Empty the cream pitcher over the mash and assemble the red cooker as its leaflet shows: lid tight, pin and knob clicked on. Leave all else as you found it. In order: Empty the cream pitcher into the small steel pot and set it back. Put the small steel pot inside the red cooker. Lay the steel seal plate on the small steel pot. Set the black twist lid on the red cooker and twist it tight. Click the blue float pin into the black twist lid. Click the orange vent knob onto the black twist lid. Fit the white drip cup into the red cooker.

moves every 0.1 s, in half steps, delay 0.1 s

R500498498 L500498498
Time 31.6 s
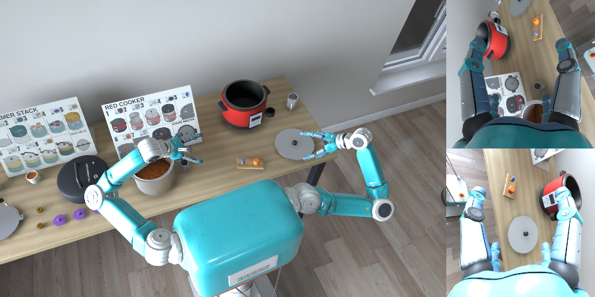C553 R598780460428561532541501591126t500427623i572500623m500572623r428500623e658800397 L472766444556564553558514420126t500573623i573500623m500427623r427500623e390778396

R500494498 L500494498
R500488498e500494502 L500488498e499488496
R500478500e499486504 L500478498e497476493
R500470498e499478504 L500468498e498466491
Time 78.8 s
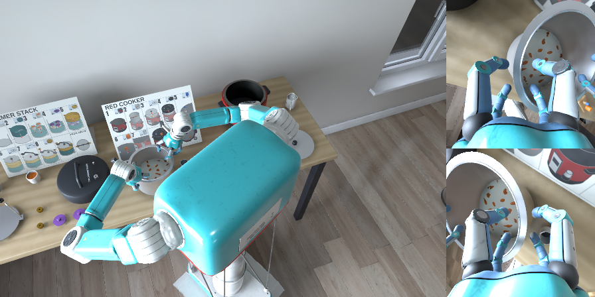C553 R442808471458591496590542504052t500467623i532500623m500533623r467500623e534763489 L412805434498590543489457590053t500533623i533500623m500467623r467500623e392759341

Rt500505500i496500500m500496500r505500500 Lt500496500i496500500m500504500r504500500
Rt500505500i496500500m500496500r505500500 Lt500496500i496500500m500504500r504500500
Rt500505500i496500500m500496500r505500500 Lt500496500i496500500m500504500r504500500
Rt500505500i496500500m500496500r505500500 Lt500496500i496500500m500504500r504500500
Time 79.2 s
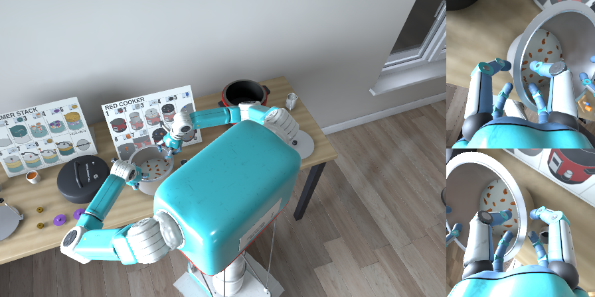C553 R442808471458591496590542504040t500474623i527500623m500527623r473500623e534762489 L412805434498590543489457590042t500528623i528500623m500472623r472500623e392758341

Rt500505500i496500500m500496500r505500500 Lt500496500i496500500m500504500r504500500
Rt500505500i496500500m500496500r505500500 Lt500496500i496500500m500504500r504500500
Rt500505500i496500500m500496500r505500500 Lt500496500i496500500m500504500r504500500
Rt500505500i496500500m500496500r505500500 Lt500496500i496500500m500504500r504500500
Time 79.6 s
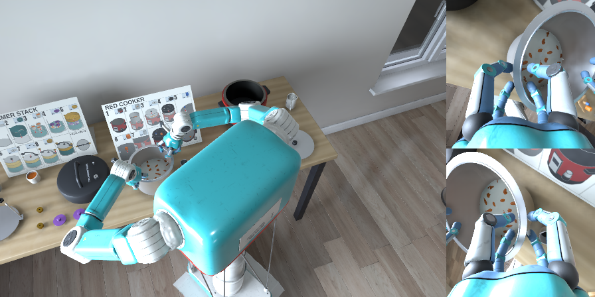C553 R442808471458591496590542504029t500480623i523500623m500523623r479500623e534762489 L412805434498590543489457590033t500523623i523500623m500477623r477500623e392758341

Rt500505500i496500500m500496500r505500500 Lt500496500i496500500m500504500r504500500
Rt500505500i496500500m500496500r505500500 Lt500496500i496500500m500504500r504500500
Rt500505500i495500500m500496500r505500500 Lt500496500i495500500m500504500r504500500
Rt500505500i495500500m500496500r505500500 Lt500496500i495500500m500505500r505500500
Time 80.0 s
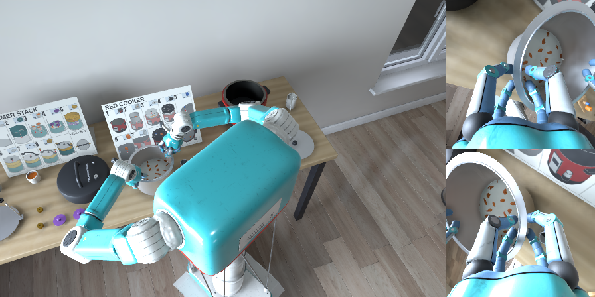C553 R442808471458591496590542504019t500486623i519500623m500519623r484500623e534762489 L412805434498590543489457590023t500518623i520500623m500481623r481500623e392758341

Rt500505500i495500500m500495500r506500500 Lt500496500i495500500m500505500r505500500
Rt500505500i494500500m500495500r506500500 Lt500496500i494500499m500505500r505500500
Rt500500499i494500500m500495500r506500500 Lt500496500i493500499m500505500r505500500
Rt500499499i493500499m500495500r506500499 Lt500496500i493500499m500505500r505500500
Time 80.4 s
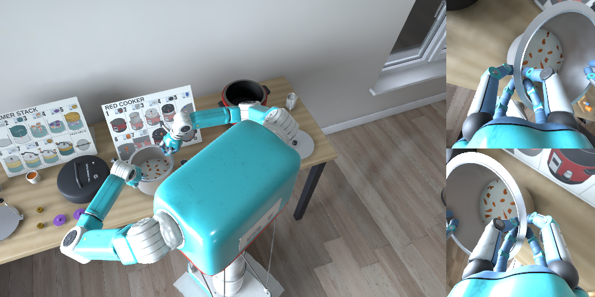C553 R442808471458591496590542503010t500490624i516500624m500514623r490500624e534762489 L412805434498590543489457590014t500513623i517500624m500486623r486500623e392758341

Ri491500498m500495500r501500499 Lt500496500i493500499m500505500r505500500
Ri491500498m500495500 Lt500496500i492500499m500501500r505500500
Ri491500498m500500499 Lt500501500i497500498
Ri490500498 Lt500492495i483500490m500515491r513500492
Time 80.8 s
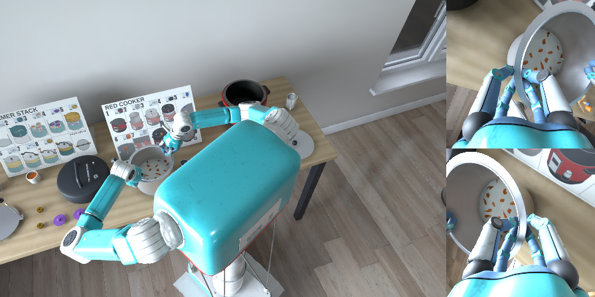C553 R442808471458591496591542503009t500488623i513500625m500511624r490500624e534762489 L412805434498590543489457590008t500510623i515500625m500488624r490500624e392758341

Ri494500497m500496498r503500498 Lt500483488i470500479m500528481r525500481
Rt500510494i481500488m500483491r517500490 Lt500477483i464500471m500535471r531500472
Rt500519488i469500476m500472481r528500480 Li467500474
Rt500523483i464500469m500465471r534500471 L504492501502500500500i469500475m500534472
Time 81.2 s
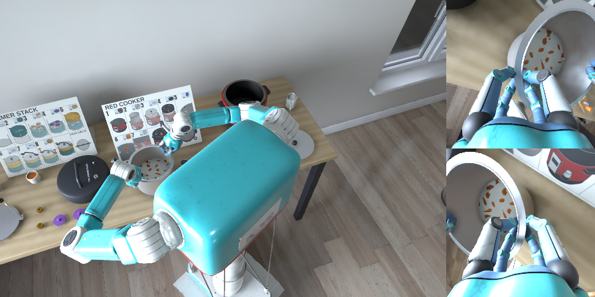C553 R442808471458591496591542503006t500490622i509500624m500509623r491500623e534763489 L411806434498591542489458590005t500508622i510500622m500489623r493500622e392758341

R501492496i466500471m500466472r534500471 Li470500476
R501484496t500522484 L504486501
R501474496 L504474501
R500452500m500466471 L503452505
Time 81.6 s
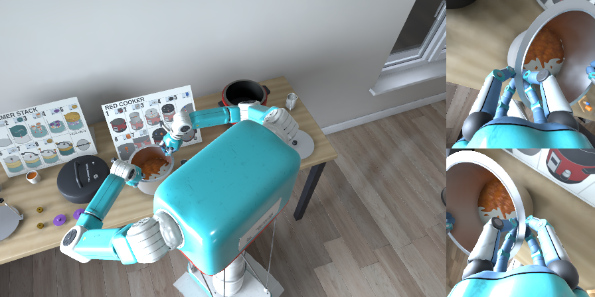C553 R442807471459591497591541503005t500490622i509500623m500509623r491500623e533762489 L412804434498591542489458590005t500508622i510500622m500489623r493500622e392758342

R502434502 L505432507
R504416511 L507418514
R507410522498498502500 L509412523
R509408535498496502500i467500472m499466470 L512410536504498499500
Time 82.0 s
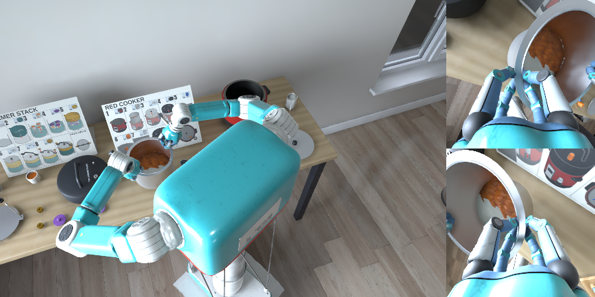C553 R442792474459591496591541504005t500490622i509500623m500509623r491500623e532755493 L412790437498591542489458590005t500508622i510500622m500489623r493500622e389752347

R510412545500496502500 L515410544502496498500i470499477r530499473
R511414550499496504500 L516408549502496500500
R513414552499496504500 L517410551
R513416550500496502500 L518412549504496501500i471499478r530499473
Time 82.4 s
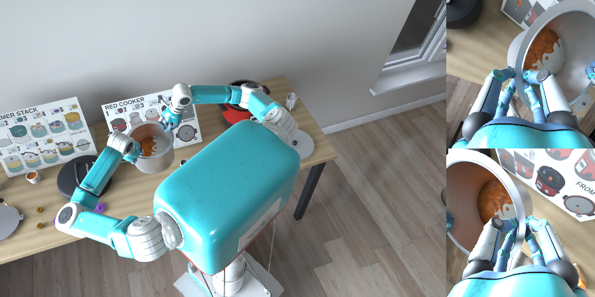C553 R444775485458591495591542506005t500490622i509500623m500509623r491500623e534745499 L415773447497591542487458590005t500508622i510500622m500489623r493500622e390743360

R513416550 L518414549
R513418552498496502500i467500473m499466470 L518414549502496498500
R513418552498494502500m499466469 L517414551i471499478m499534471r530499473
R513418552m498466469 L518414549504496499500i471499478m499534471r530499473
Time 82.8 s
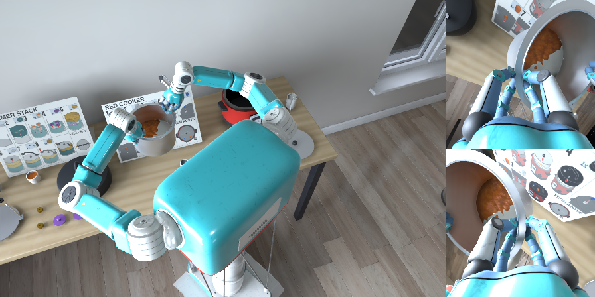C553 R447759497459591494591542508004t500491622i509500623m500509623r491500623e536735503 L419756458496591541485459590005t500508622i510500622m500489623r493500622e393732373

R513418552500496502500t499522484m498466469e496460509 L518416549i471499478m499534471r530499472
R514420555500496500500t499522484m498466469 L519418551504496501500i471498479m499534471r531499473
R515426561500496500500t499522484i468500474m498466469 L520422558i471498479m499534471r531499473
R517436569500496502500t499522484m498466469 L522432565504496499500i471498479m499535471r531498473
